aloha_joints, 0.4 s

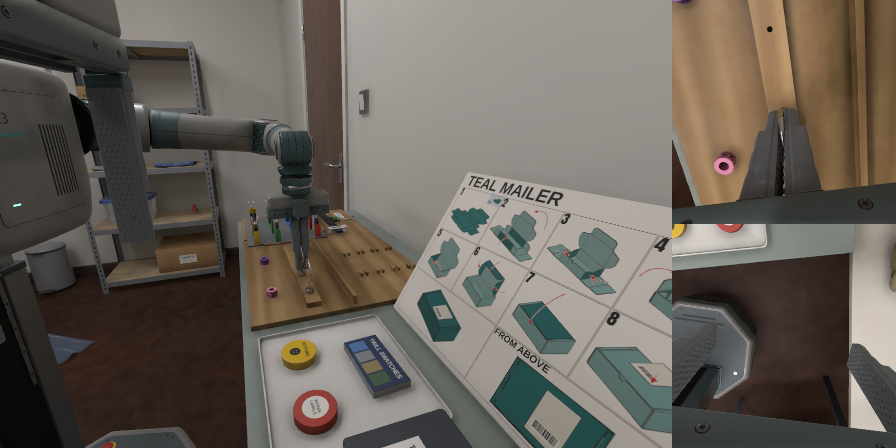R joints -16 129 19 121 122 -71 37, 456 -394 276, 0 0 -100, 0 -100 0, 128. L joints 84 29 -91 107 -97 88 2, 563 93 54, 0 0 -100, 97 24 0, 3. Torso joints 708. Base. Camera 612 -589 352, 5 96 -29, 100 -6 -3
[1.465, 0.502, -1.590, 1.866, -1.685, 1.529, 0.040, 0.02, -0.287, 2.244, 0.335, 2.105, 2.133, -1.241, 0.652, 1.00, 0.708, 0.000, 0.000, 0.000]

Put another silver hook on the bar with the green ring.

[1.505, 0.508, -1.588, 1.877, -1.646, 1.539, 0.044, 0.00, -0.286, 2.244, 0.335, 2.105, 2.132, -1.241, 0.652, 1.00, 0.708, 0.000, 0.000, 0.000]
